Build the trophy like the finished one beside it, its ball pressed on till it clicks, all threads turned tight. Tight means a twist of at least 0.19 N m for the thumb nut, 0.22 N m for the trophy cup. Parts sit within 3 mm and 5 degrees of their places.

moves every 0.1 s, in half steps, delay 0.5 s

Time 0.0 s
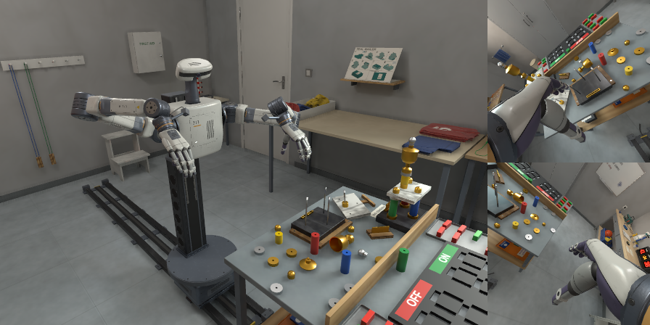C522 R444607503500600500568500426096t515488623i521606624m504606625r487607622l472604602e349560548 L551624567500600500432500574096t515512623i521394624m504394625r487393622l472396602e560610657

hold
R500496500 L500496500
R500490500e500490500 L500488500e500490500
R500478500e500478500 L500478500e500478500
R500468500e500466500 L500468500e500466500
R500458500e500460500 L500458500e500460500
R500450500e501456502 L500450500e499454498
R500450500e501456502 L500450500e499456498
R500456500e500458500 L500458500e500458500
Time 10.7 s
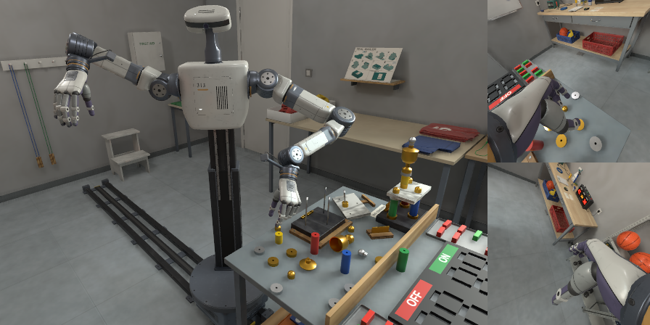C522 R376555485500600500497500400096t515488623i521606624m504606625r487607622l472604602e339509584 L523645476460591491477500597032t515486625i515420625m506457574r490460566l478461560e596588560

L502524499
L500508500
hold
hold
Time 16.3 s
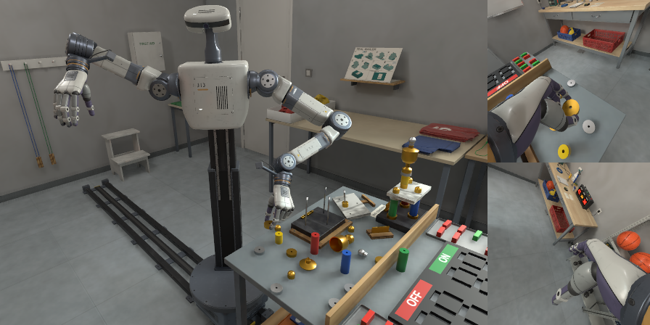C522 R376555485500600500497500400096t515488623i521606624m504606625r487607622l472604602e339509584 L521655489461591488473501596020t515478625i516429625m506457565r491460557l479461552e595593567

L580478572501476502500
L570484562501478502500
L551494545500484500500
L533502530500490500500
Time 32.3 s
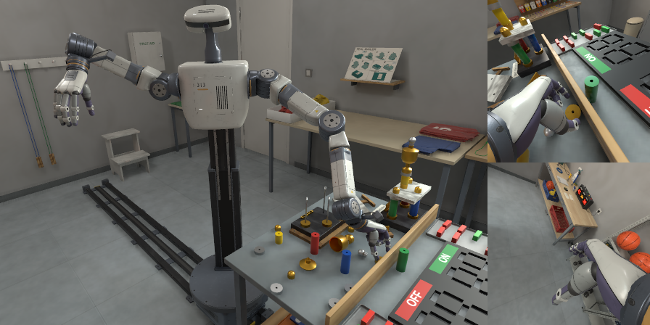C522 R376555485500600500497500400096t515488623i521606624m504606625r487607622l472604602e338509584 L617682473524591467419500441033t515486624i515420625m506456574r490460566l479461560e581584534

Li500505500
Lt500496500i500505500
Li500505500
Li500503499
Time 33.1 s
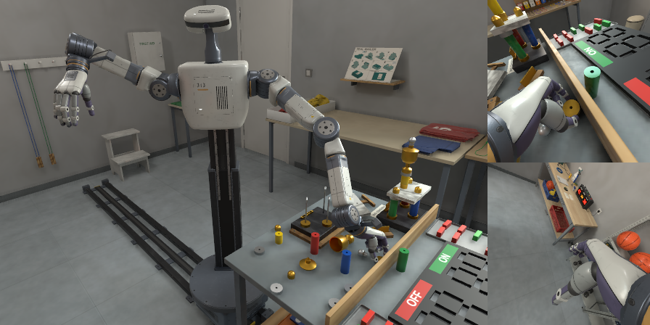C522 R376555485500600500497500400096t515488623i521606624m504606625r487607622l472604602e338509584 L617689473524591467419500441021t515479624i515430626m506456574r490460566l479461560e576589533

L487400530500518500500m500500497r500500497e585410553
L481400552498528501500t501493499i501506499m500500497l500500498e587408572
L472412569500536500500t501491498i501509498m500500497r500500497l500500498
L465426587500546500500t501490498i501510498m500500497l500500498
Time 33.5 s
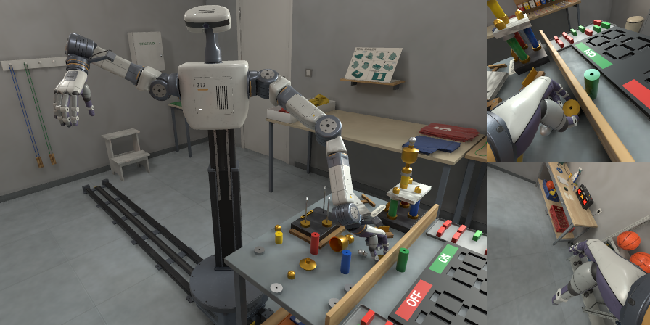C522 R376555485500600500497500400096t515488623i521606624m504606625r487607622l472604602e338509584 L617685473524591467419500441019t515478624i515431625m506456572r490460564l479461557e578588534

L458438600500556500500t501488498i501512498m500500497r500499497l500499498
L453452612500560500500t501487497i502513497m500500497l500499498
L450462614501562502500
L451470616501564502500m500499498r499499499l500499498
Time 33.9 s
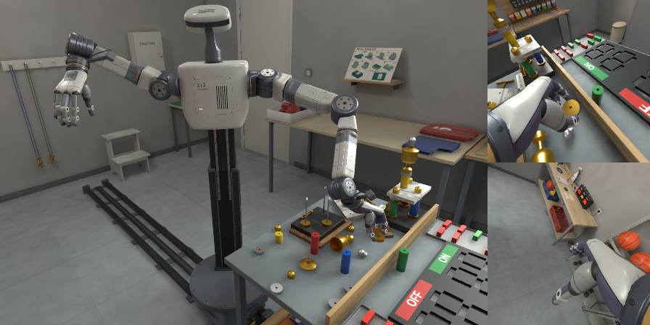C522 R376555485500600500497500400096t515488623i521606624m504606625r487607622l472604602e338509584 L614665481519591464411500454020t515478624i515430625m507456568r490460560l479460555e594571544

L451470616500566500500
L448470615500566500500e494440642
L449472612500564500500r500499499
L455478602499558503500
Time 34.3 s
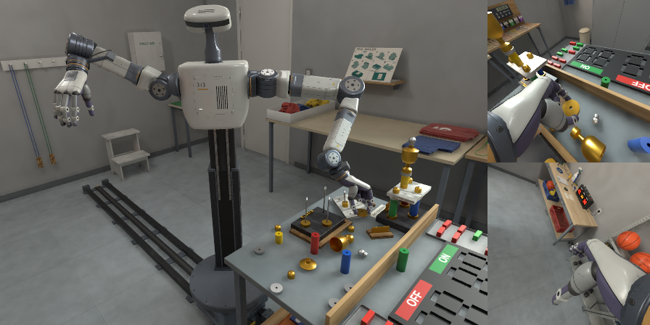C522 R376555485500600500497500400096t515488623i521606624m504606625r487607622l472604602e338509584 L604653502504591459400501492019t515478624i515431625m507456564r490459557l479459552e608558570

L462484591501550502500
L472496564501538502500
L482506540500524500500
L493508520500512500500t501489498i501511498r500499500
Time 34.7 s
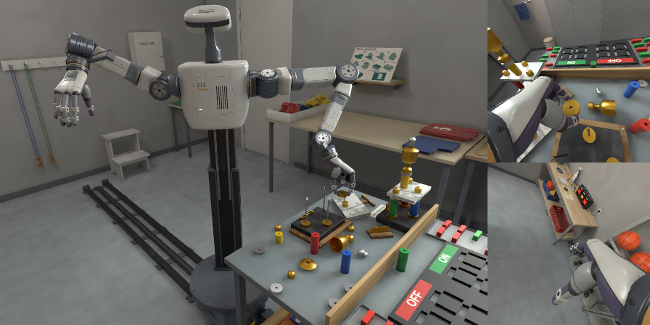C522 R376555485500600500497500400096t515488623i521606624m504606625r487607622l472604602e338509584 L592646526485591463408501539020t515478624i515431625m507455563r490458557l478458551e609547599

L500502507t501494499i501506499
L503500501501502502500t501496499i501504499l500500501
L500500500i501505499m500500501r500500501
L500500500500500500500m500500502
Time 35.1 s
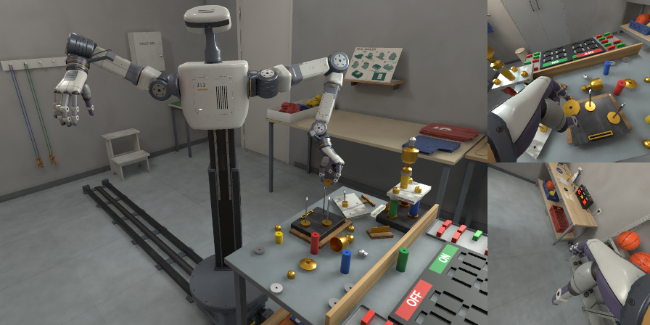C522 R376555486500600500497500400096t515488623i521606624m504606625r487607622l472604602e338509584 L584644543473591469425500566020t515478624i515431625m507455563r490458556l478458551e603537619

Li500505499l501501501
hold
L498500497
L497500495 B500500502
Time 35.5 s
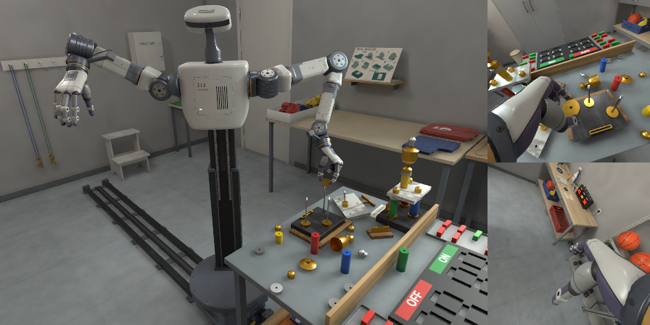C522 R376555485500600500497500400096t515488623i521606624m504606625r487607622l472604602e338509584 L584644545472591471428500569020t515478624i515430625m507455563r490457556l478458551e602536621

L496500493500502500500 B500500504
L495500491 B500500506
L494500490500502500500 B500500507
L492500486500504500500 B500500509
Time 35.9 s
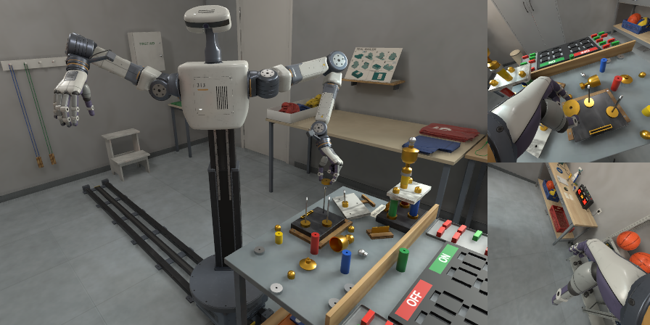C522 R376555485500600500497500400096t515488623i521606624m504606625r487607622l472604602e338509584 L584644545472591471428500569021t516479624i515430625m507455565r490457557l479459552e602536621

L492500482500504500500 B500500511
L491500480500506500500 B500500512
L488500479500506500500 B500500513
L486500476500506500500 B500500515
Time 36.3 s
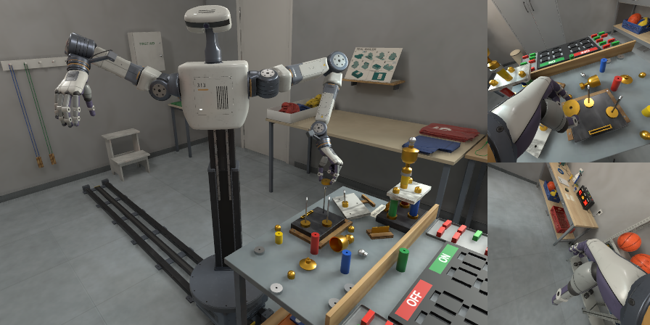C522 R377555484500600500498500400096t515488623i521606624m504606625r487607622l472604602e339509582 L583644545472591471427500569021t516479624i515430625m507455565r490457557l479459552e603537621

L485500474500506500500 B500500517
L484500472500506500500 B500500518
L483498470500508500500 B500500519
L482500469500508500500 B500500519
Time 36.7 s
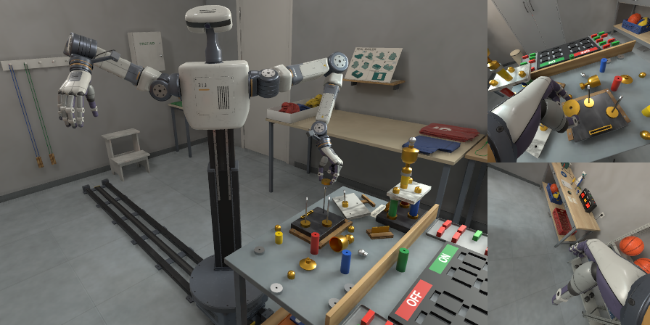C522 R382555481500600500502500400096t515488623i521606624m504606625r487607622l472604602e340509578 L584644545472591471428500569021t516479624i515430625m507455565r490457557l479459552e604537622

L481500467500508500500 B500500520
L481500467500508500500 B500500522
L480500465500510500500 B500500523
L479500464500510500500 B500500523
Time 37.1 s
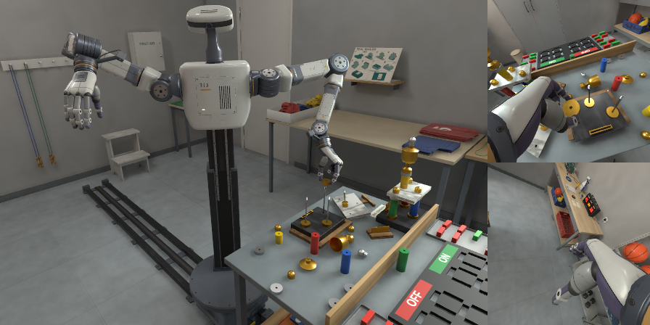C522 R387555477500600500506500400096t515488623i521606624m504606625r487607622l472604602e341509572 L584644545472591470427500569021t516479624i515430625m507455565r490457557l479459552e605539624

L479500464500510500500 B500500523
L481498463500508500500 B500500524
L478498462500508500500 B500500524
L478500462500510500500 B500500524
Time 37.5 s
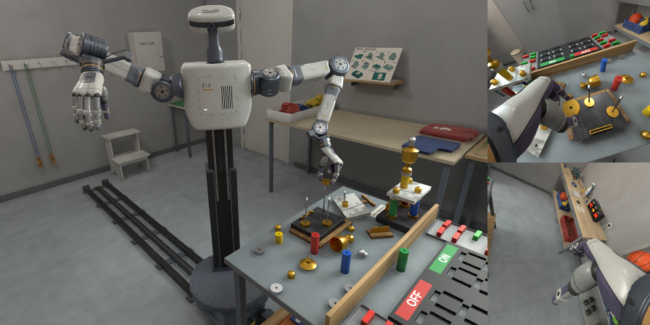C522 R395555472500600500512500401096t515488623i521606624m504606625r487607622l472604602e344509564 L584644545472591471427500569021t516479624i515430625m507455565r490457557l479459552e607542627

L478500462500510500500 B500500524
L478500462500510500500 B500500524
L478500462500510500500 B500500524
L478500462500510500500 B500500524
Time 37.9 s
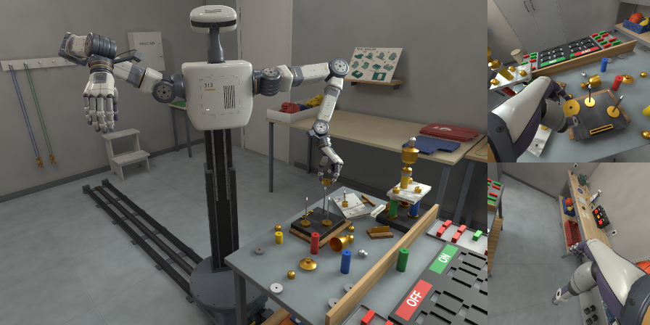C522 R407555467500600500520500402096t515488623i521606624m504606625r487607622l472604602e347509555 L584644546472591471427500568021t516479624i515430625m507455565r490457557l479459552e608545631

L479500464498510501500 B500500524
L480500465498508501500 B500500523
L482498464499508498500 B500500522
L482498464499508498500 B500500521
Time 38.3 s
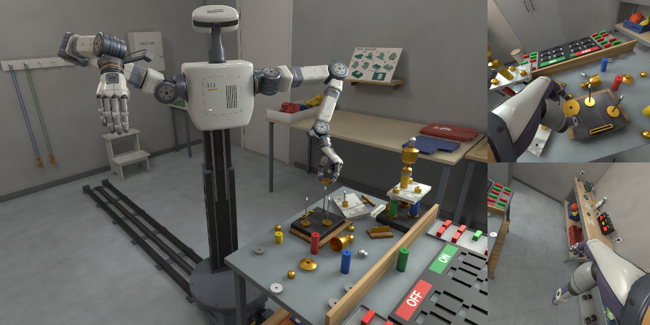C522 R416555463500600500527500404096t515488623i521606624m504606625r487607622l472604602e351509547 L584644546472591471427500568021t516479624i515430625m507455565r490457557l479459552e608549634

L482500469500508500500 B500500520
L483500470500508500500 B500500519
L484498472500508500500 B500500518
L484500472500506500500 B500500517
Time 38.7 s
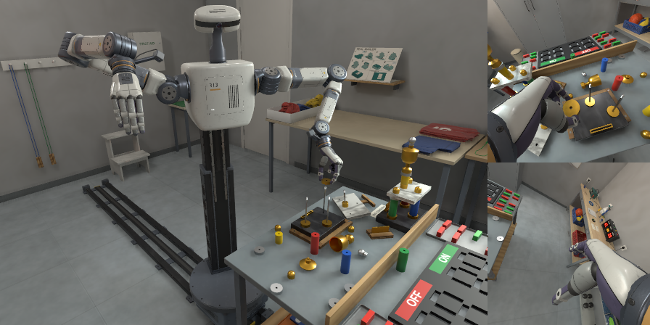C522 R428555459500600500534500406096t515488623i521606624m504606625r487607622l472604602e356509538 L584644546472591470427500568021t516479624i515430625m507455565r490457557l479459552e608552638

L486500476500506500500 B500500516
L487500477500506500500 B500500515
L489500481500506500500 B500500513
L490500483500504500500 B500500511
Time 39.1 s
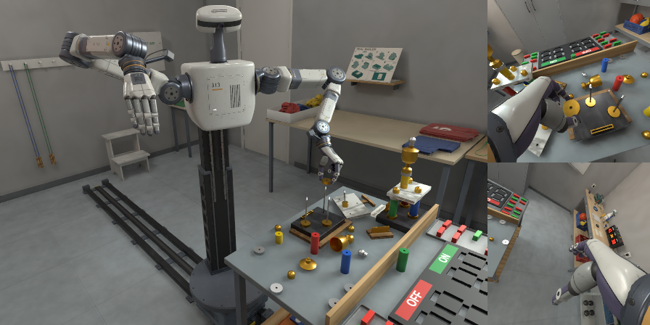C522 R436555457500600500539500408096t515488623i521606624m504606625r487607622l472604602e361509531 L584644546472591470427500568021t516479624i515430625m507455565r490457557l479459552e608556641

L493498483t499495499r500501501 B500500509
L495498487500502500500 B500500508
L495500491500504500500 B500500507
L494500494 B500500505
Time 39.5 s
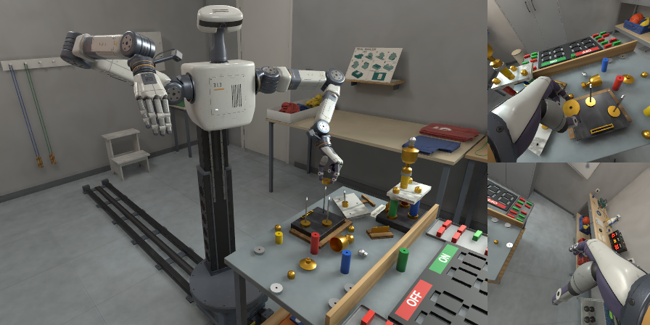C522 R444555456500600500544500410096t515488623i521606624m504606625r487607622l472604602e365509526 L584644547472591470427500568021t516479624i515430625m507455565r490457557l479459552e608558643

L497500495
B500500501
hold
hold
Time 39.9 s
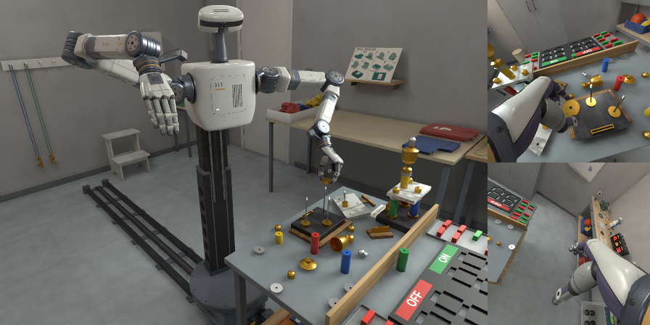C522 R448555455500600500546500411096t515488623i521606624m504606625r487607622l472604602e367509523 L585644547473591470426500568021t515479624i515430625m507455565r490458558l479459552e608560644

L493512492502500499500
L488524484t502495500
L490532487502500499500
L497538495t502494500i501506499
L498552501
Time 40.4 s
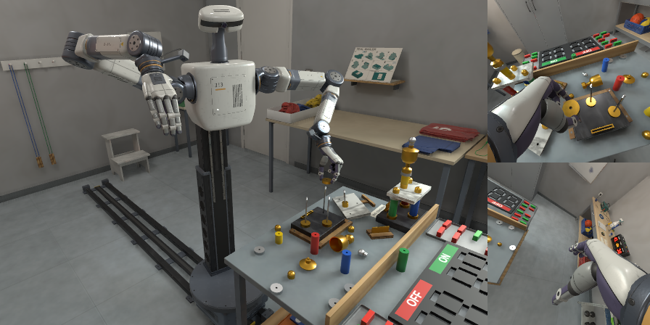C522 R449555455500600500547500412096t515488623i521606624m504606625r487607622l472604602e368509522 L585644547472591470427500568021t514479624i515430625m507455565r490458558l479459552e608560645

L501568502t500493499
L500578500
L500578500i501507499
L500580500r500499499e494542469
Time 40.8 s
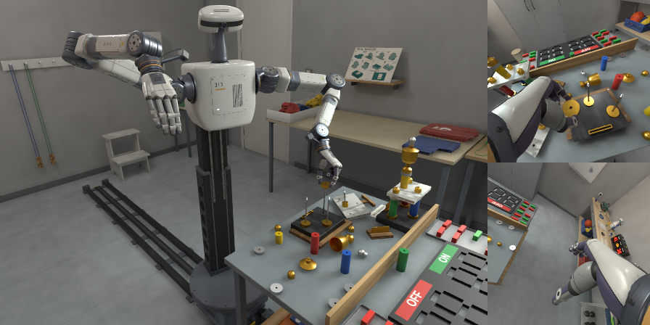C522 R449555455500600500547500412096t515488623i521606624m504606625r487607622l472604602e368509522 L583649544473592471427500568021t515479624i515430625m507455565r490458558l479459552e608563641

L500576500t500492498i500508498e492542470
L500562500t500493499i500506499m500500499l500499500e492536477
L500544500t501492498i501508498
L500522500t501490498i502509498l500499499
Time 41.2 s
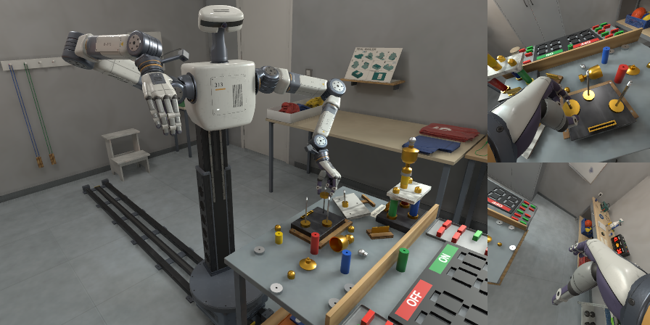C522 R449555455500600500547500412096t515488623i521606624m504606625r487607622l472604602e368509522 L583662544473592471427500568021t516478624i515430625m507455565r490458558l479459552e608570636

Lt501494499i501506499
Ll501500500
Lm500500501
Lt500495499i500505499
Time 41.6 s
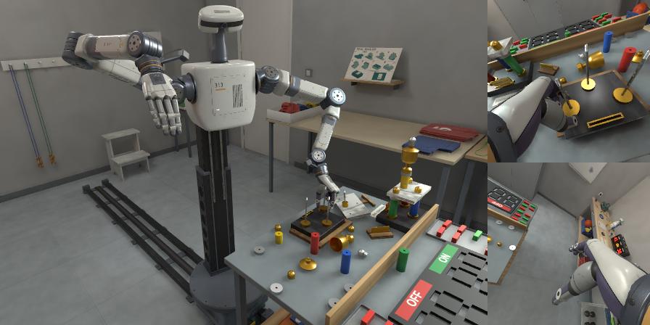C522 R449555455500600500547500412096t515488623i521606624m504606625r487607622l472604602e368509522 L583678544473592471427500568020t515478624i515431625m507455565r490457557l479459552e606579630

Lt500498500i500502500m500500501l499500500
Lt500501500i500499500m500500499
Lt500503500i501497500m500500499
L500496500t500505500i500495500
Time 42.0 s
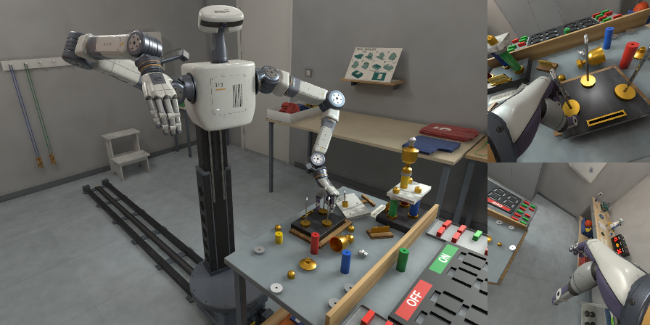C522 R449555455500600500547500412096t515488623i521606624m504606625r487607622l472604602e368509522 L583681544473592471427500568020t515478624i515430625m507455564r490457557l478458551e606581629

L500478500t500507500i500492500m500501504r500501502l501500501
L500454500t500504500m500500506r500503504l501502503
L500426500i500496500m500500506r500502507l501501503
L500406500m500500506l501502505
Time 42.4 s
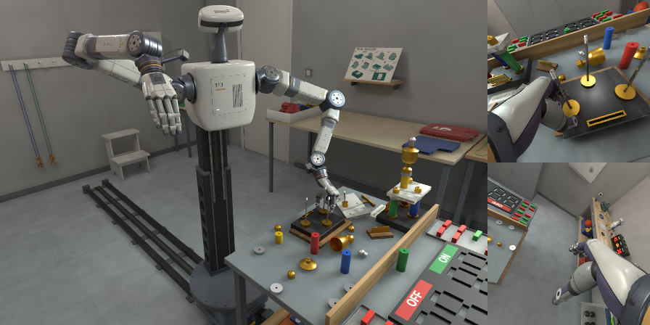C522 R449555455500600500547500412096t515488623i521606624m504606625r487607622l472604602e368509522 L583681544473592471427500568022t515479624i515429626m507455564r490457557l478458552e606581629

L500394500r500500504
L500392500m500501503l500501504e505440534
L500392500r500500502l500500502
L500392500m500500501l500500502
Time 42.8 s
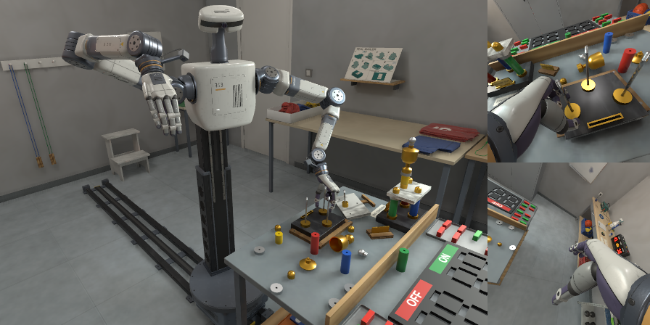C522 R449555455500600500547500412096t515488623i521606624m504606625r487607622l472604602e368509522 L583674544473592471427500568031t515485624i515422625m507456568r490459560l478460554e607578631

L500398500
L500406500
L500428500
L500450500
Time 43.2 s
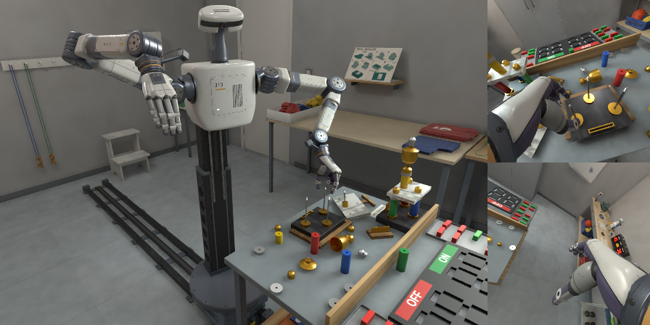C522 R449555455500600500547500412096t515488623i521606624m504606625r487607622l472604602e368509522 L583654544473592471426500568031t515485624i515421626m507456573r490460565l479461558e608566638

L500476500
hold
L502500499
hold
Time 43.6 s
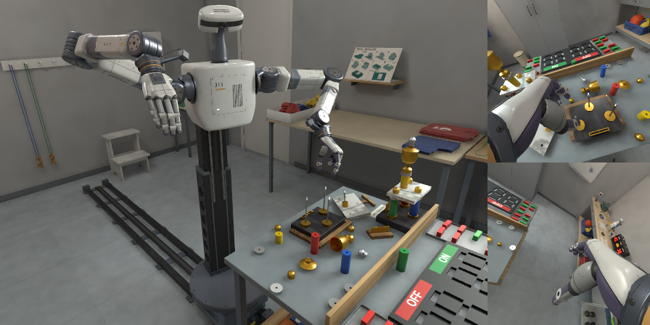C522 R449555455500600500547500412096t515488623i521606624m504606625r487607622l472604602e368509522 L583630545473592471426500568031t515485624i515421626m507456574r490460566l479461560e607557647

B500500499
B500500489
B500500473
B500500456
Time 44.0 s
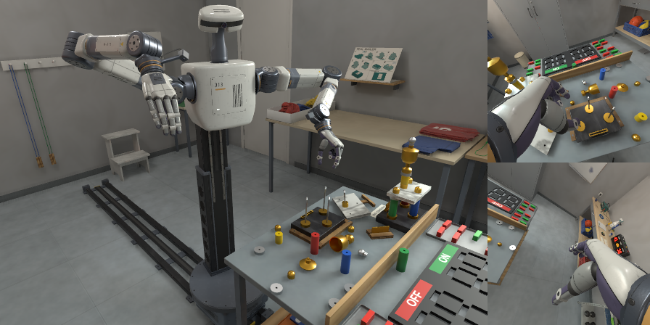C522 R449555455500600500547500412096t515488623i521606624m504606625r487607622l472604602e368509522 L583626545473592471427500568031t515485624i515421626m507456574r490460566l479461560e606555649

B500500445
B500500442
B500500449
B500500464
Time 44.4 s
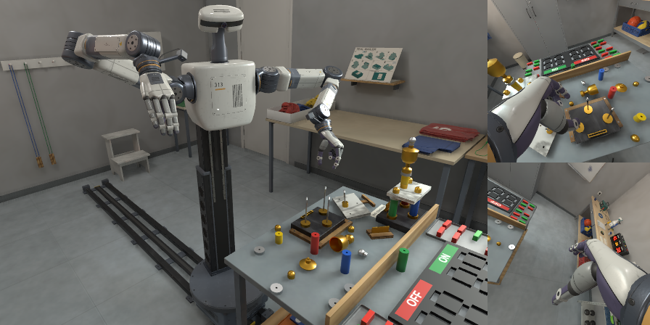C522 R446555456500600500545500411096t515488623i521606624m504606625r487607622l472604602e367509523 L582626542472592472428500569031t515485624i515421626m507456574r490460566l479461560e607555648

B500500483
hold
hold
hold
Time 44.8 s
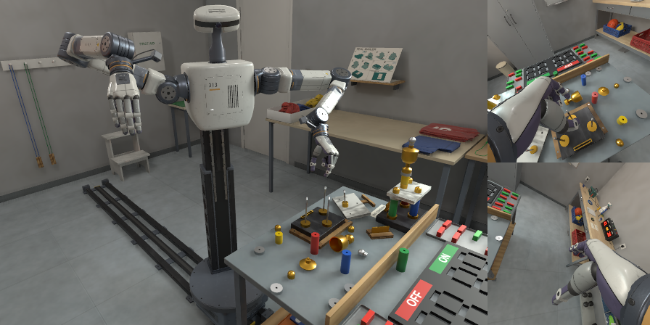C522 R424555460500600500532500405096t515488623i521606624m504606625r487607622l472604602e355509540 L571626527469592476439500579031t515485624i515421626m507456574r490460566l479461560e611555626

hold
hold
R498504501 L500502500
R500514500e500514500 L500514500e500514500
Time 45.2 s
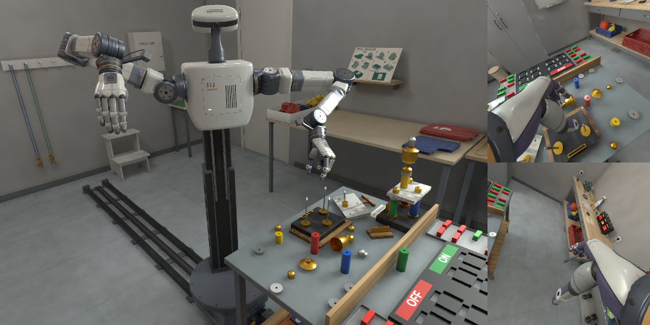C522 R415555464500600500526500403096t515488623i521606624m504606625r487607622l472604602e351509548 L565626520467592478444500583031t515485624i515421626m507456574r490460566l479461560e612555616

R502530499e500532500 L500532500e500532500
R502546499e500544500 L500546500e500544500
R500552500e500546500 L499550498e501546497
R500552500e500546500 L500552500e501546497
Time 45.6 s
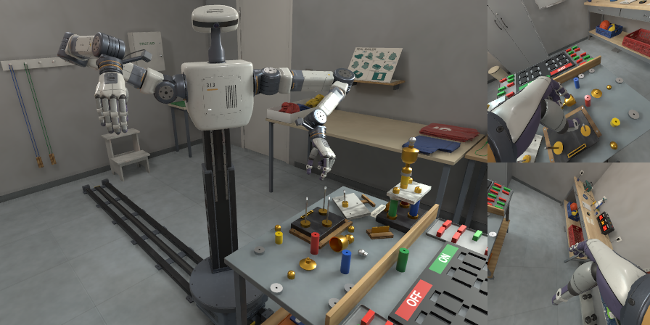C522 R415555464500600500526500403096t515488623i521606624m504606625r487607622l472604602e351509547 L565626520467592478444500583031t515485624i515421626m507456574r490460566l479461560e612555617

R500540500e500544500 L500542500e501544502
R500526500e501536502 L500526500e500536504
hold
hold
